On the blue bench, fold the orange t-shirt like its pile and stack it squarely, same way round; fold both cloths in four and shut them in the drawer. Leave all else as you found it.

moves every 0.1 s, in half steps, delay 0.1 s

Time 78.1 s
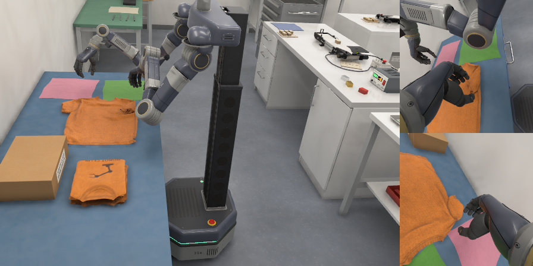C531 R373692696500600500423499436040t515519625i521574625m504574625r487575622l473576609e452686714 L445692667500600500566500425039t515480624i521426625m504426625r487426622l472423609e469681580

R569520480500514500500t500502500i500498500m500498500r500498500l500498500 L497524419499468501500t500499500i499500500r500502500l500502500e580526452
R570520479500514500500t500506499i500497500 L497524417499466501500t500495499i500503500m500502500r500501500e584518453
R570520479501516499500t500500501m500497500r500498500l500498500 L496526418500466500500t500498500m500502500r500502500e587512456
R570522479501516499500t500503500i500498500m500499500 L496526418499468499500t500494499i500503500r500501500
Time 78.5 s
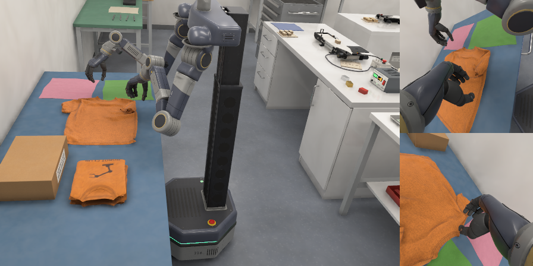C531 R389696692499600500416499446033t515524624i521571625m504572625r487573622l472574609e467695711 L444698649500600501583501444034t515477624i521428625m504427625r487427622l472425609e489686570

R570522479500516500500t501508498i500495499m500498499r500498500l500498500 L497526417497468500500t500500501m500502500r500501500l500501500
R569520480499514499500t500499500i500499500m500498500 L497526417497466500500t500496500i500502500r500501500
R569520480499514499500t500498500i500499500r500498500l500498500 L496524418500466500500t500501500i501500500r500502500l500502500
R570520479500516500500t500501500m500500501 L496526418500466500500t500501500i500501500m500501500
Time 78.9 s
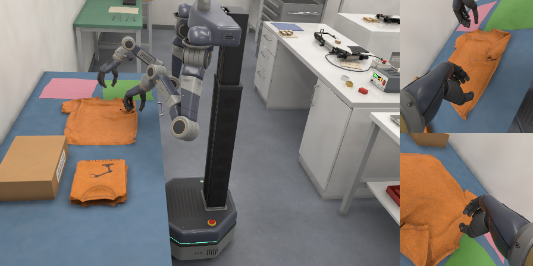C531 R404701687499600500410499456029t515526624i521569625m504570625r487571622l472572609e484699711 L443704630500600500594500467030t515474624i521430625m504429625r488429622l472426609e507683560

R569520480501516499500t500499500i500499500m500498500r500498500l500498500 L497526419499466499500t500501500i500501500m500501500l500502500
R565520482501514499500t500504500i500498500m500499500 L497522425499470499500
R556518485500512500500t500499500i500499500m500498500 L497520434500474500500i501500500r500501500
R542512488500508500500t500503500i500499500 L498516451499480501500i500501500m500501500
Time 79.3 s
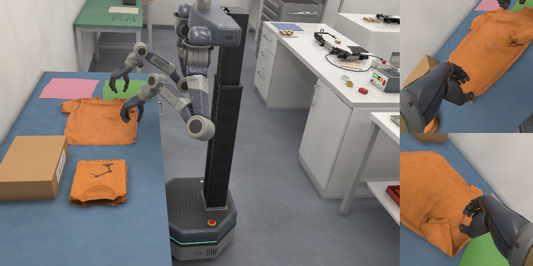C531 R418705683499600500406500466026t515528624i521567625m504569625r487569622l472571609e501700713 L442709613500600500599500490030t515476624i521431625m504430625r488430622l472428609e520678555

R528508494499506499500t500498500i500501500 L499510469499486501500
R516504498 L500504486500492500500
hold
hold
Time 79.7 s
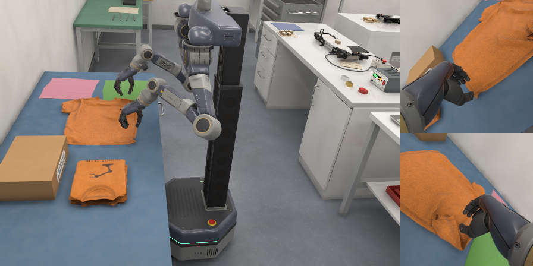C531 R422706682500600500405500469027t515526624i521568625m504568625r487569622l472571609e505699714 L442710609500600500600500497029t515476624i521432625m504431625r488431622l472428609e524676554

Li500499500
Ri500499500
hold
R501502501
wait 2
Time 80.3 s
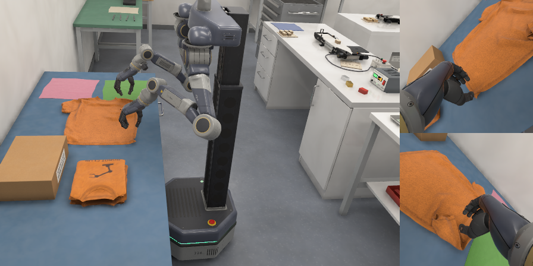C531 R422707682500600500405500469027t515526624i521567625m504568625r487569622l472571609e505699714 L442710609500600500600500496029t515476624i521431625m504431625r488431622l472428609e523677554

hold
R503502503500496500500 L500500503
R504504501501490501500r500499500 L500504503500498500500
R506508497500482500500t500504500i500498500m500499500 L499508501500494500500
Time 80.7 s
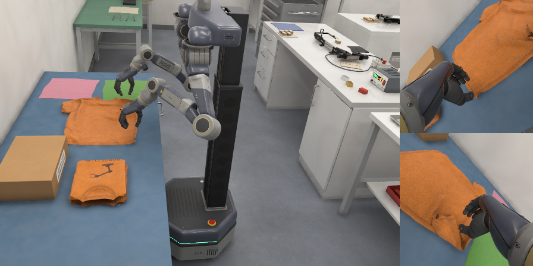C531 R422707682500600500406500465027t515526624i521567625m504568625r487568622l472571609e506699714 L441711609500600500600500497029t515476624i521431625m504431625r488431622l472428609e523677555

R506514494500476500500t500499500i500501500m499500500l500499500 L500514500500492500500
R507518496499474501500t500504500i500498500m500499500 L499518501499492501500e497502500
R506522497499474501500t500499500i500501500 L499520501499492501500e491496494
R506526497500474500500 L500522500500492500500e491496494
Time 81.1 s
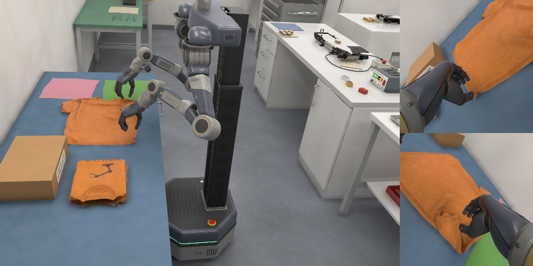C531 R423711681500600500415500448024t515528624i521566625m504567625r488568622l472570610e508699714 L441715609500600500600500503029t515476624i521431625m504431625r488431622l472428609e523677555

R504528499500474500500i500501500 L501524501500494500500e494496497
R503530500500474500500 L501524501500494500500e497500500
R503532500500476500500 L501526501500492500500e491496494
R501538501500482500500 L501532501500492500500e484492490
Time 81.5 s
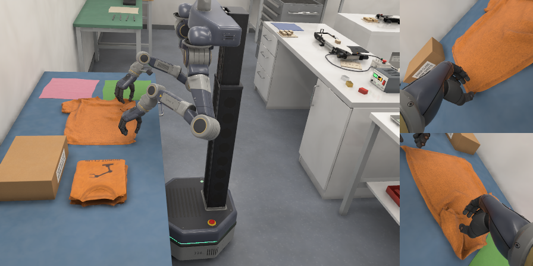C531 R424718680500600500427500432026t515527624i521567625m504567625r488568622l472570610e509699713 L441721609500600500600500509029t515476624i521431625m504431625r488431622l472428609e521677554

R501544501500486500500 L500534500500492500500e491498497
R501538501500490500500 L501528501500494500500
R501524501499494501500 L501520501
R503512503 L501510501500498500500
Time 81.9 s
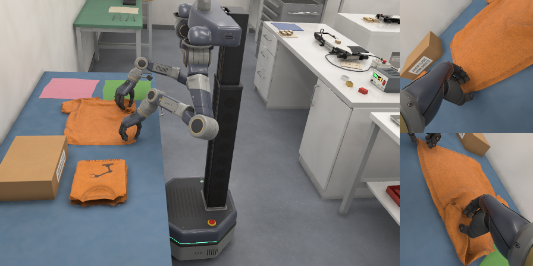C531 R423726680500600500433500426026t515527624i521567625m504567625r488568622l472570610e511698713 L440727609500600500599500513029t515476624i521431625m504431625r488431622l472428609e520677554

L501502501
hold
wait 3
R503502500 L503500500
L503504500
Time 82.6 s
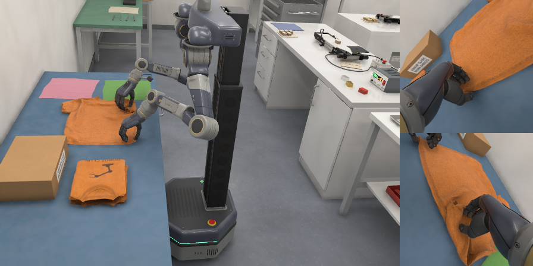C531 R424727680500600500433500426026t515527624i521567625m504567625r488568622l472570610e512698713 L441728609500600500599500514029t515476624i521431625m504431625r488431622l472428609e521677554

R501504501 L501504501
R501504501 L501504501
L501506501
Rt500502500i500497500m500498500r500498500l500498500 L501506501t500497500i500503500m500502500r500502500l501503500
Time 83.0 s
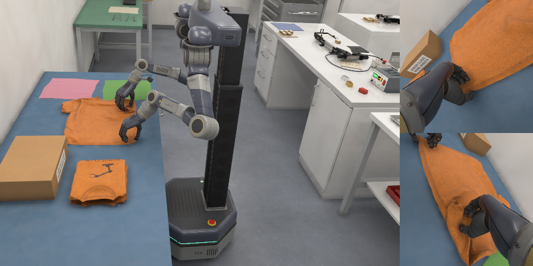C531 R424728680500600500433500426026t515527624i521567625m504567625r488568622l472570610e512698713 L440728609500600500599500514029t515476624i521431625m504432625r488431622l472428609e521677554

R500502500t501510498i500495499m500497499r500494500l500494500 Lt500493499r500505500l500506500
Rt502522493i500489497m500494498 L504506501t500498500r500502500l500502500
Rt503527490i500486496m500493498r500495500l500495500 Lt500493499i500503500m500502500r500505500l500505500
R501502501t502517494i500491498 Lt501488497i500506499m500503500
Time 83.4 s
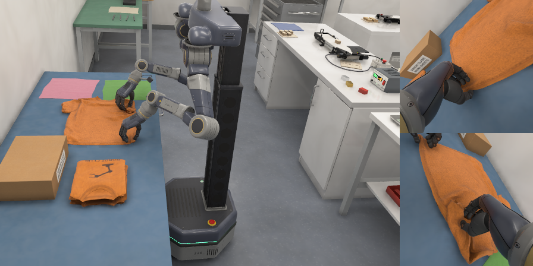C531 R424728680500600500433500426001t517544619i521559623m504561624r488562622l472564610e512698713 L440728609499600500599501514022t515471624i521434625m504434625r488434622l472432609e521677554

Rt500504499i500496499r500497500l500497500 Lt501487496i500507498m500504499r500504500
Rt500499501i499497499m500499500r500497500l500497500 L503506500t501494498i500504499r500503500l500503500
R501502501t499496502i499498500m500499501r500497500l500497500 L503506500t500501501i500501500m500501500r500503500
Rt499494503i500500501m500500501 Lt499506502i500498501m500499501l500502500
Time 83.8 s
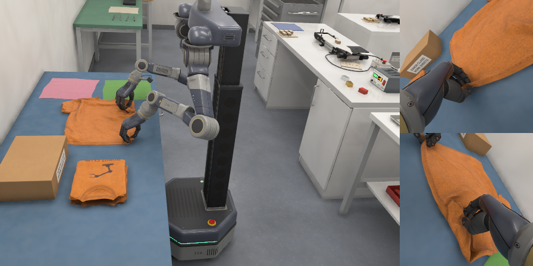C531 R423728680500600500433499426000t516544620i521559624m504560624r488558622l472560610e512698713 L440729609500600500599500514007t516461621i521440624m504438624r488439622l472437609e521677554

Rt499494503r500498500l501498500 Lt499506502
Rt500495502r500498500 L503506500r500501500l500501500
Rt500496501r500498500l500498500 L503508500t500503501i500497501
Rt500497501m500500501 Lt500502501m500499501
Rt500497501i500501501
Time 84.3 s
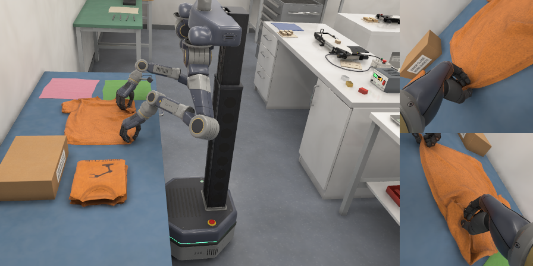C531 R423728680499600500433499426008t515536623i521558625m504559625r488556622l472557610e512698713 L440729609499600500599501514013t515467624i521439624m504438624r488441622l472439609e521677554

R501504501 L503506500t500502500
Rt500497500i500502500m500501500r500501500l500502500 Lr500499500l500499500
Rt500496501i500504500m500502500r500505500l500505500 Lt500503500r500496500l500497500
Rt500495501m500503500r500507500l500507500 Lt500502501r500495500l500495500
R503502500t500497501i500502501m500501501r500504500l500504500 Lt500499501i500499501m500501501r500498500l500498500
Rt500499501i500503501m500501501r500499500l501499500 Lt501490498i500501500m500501500r500503500l500502500
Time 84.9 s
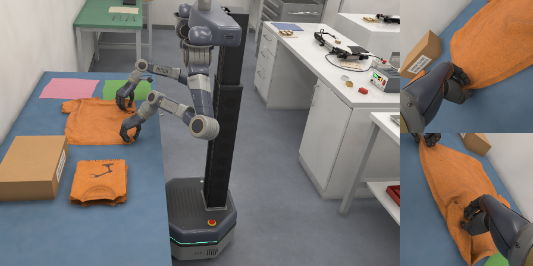C531 R424728680499600500433499426011t515535624i521560624m504561625r488561622l472563610e512698713 L440729609499600500599501514016t515469624i521439624m504438624r488437622l472435609e521677554

Rt500504499i500499500m500499500r500495500l501495500 Lt502478492i500508498m500504499l500504500
R501504501t501509497i500497499m500498499 Lt503473489i500512496m501506498r500504500l500505500
Rt501512496i500495498m500497499 Lt502479490i500511496m501506498
Rt502517493i500492497m500495498 Lt503477488i499514495m500507498
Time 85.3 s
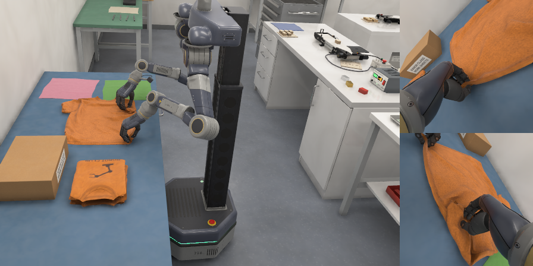C531 R424728680499600500433499426005t515539622i521558624m504559624r487557622l473559610e512698713 L440729609500600500599500514001t516457621i521442624m504440623r488441622l472439609e521677554

Rt503523489i499488495m500493497 Lt503475486i499515494m500508497r500501500
Rt504527485i499484494m500492497l500499500 Lt503473485i499517493r500502500l501501500
Rt505527485i499483493r500499500 L503508500t504472484i500518493m501509497
Rm501492497r500498500l500498500 Lr500502500l500502500
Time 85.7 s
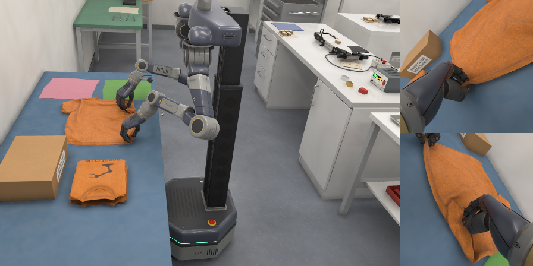C531 R424728680499600500433499426000t515546620i521557624m504556624r488556622l473558610e512698713 L440729609500600500599500514000t516456621i520441624m504441624r488443622l472441609e521677554

R501504501t505527484i499481492l500498500 Lt504472484i499519493
Rt505527484m501491496r500498500l500498500 L503506500t503471483m500510496r500502500l500502500
Li497520492
Rt505527484i497481492m500490496r500498500l500499500 L503508500t503470483m500510496
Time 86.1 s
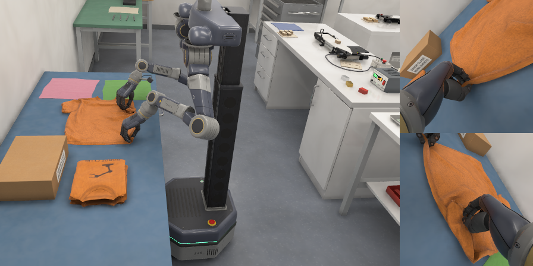C531 R423728680499600500432499426000t516548620i523556624m504557624r488554622l473556610e512698713 L440729609499600500599501514000t517456621i522441625m504442624r488445622l472443609e521677554

Lm500510496r500501500l500501500
Ri498480491m500489496l500499500 Lt503469482i498521491r500501500l500501500
Rt506527484l500499500 Lm500511496
Rr500499500 Lr500501500l500501500
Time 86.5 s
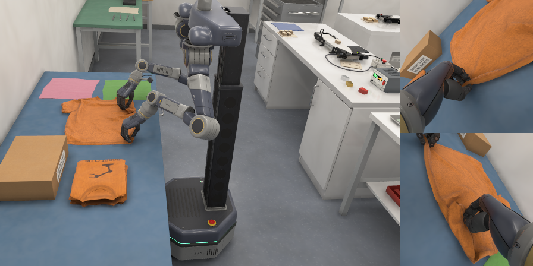C531 R424728680499600499433499426000t513548620i517557625m503556624r488553622l473555610e512698713 L440729609499600500599501514000t520457622i528443625m504442624r488446622l472444609e521677554

Rt507528483l500499500 Lm501511495r500501500l500501500
Ri502479490 L503506500499500499500t504474484i491516493m501509496r500502500l500502500
hold
Ri501478490
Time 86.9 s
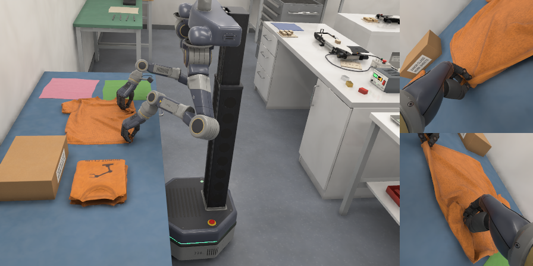C531 R424728680499600499433499426000t515549620i523556625m503556625r488552622l472554610e512698713 L441729609499600500599501513000t515450619i526446624m503444624r488448622l472446609e521677554

Rm502489495r500499500l500499500 Lt505475485i493518492
Lm502511496
L501508499r500501500l500501500
Lt505474484
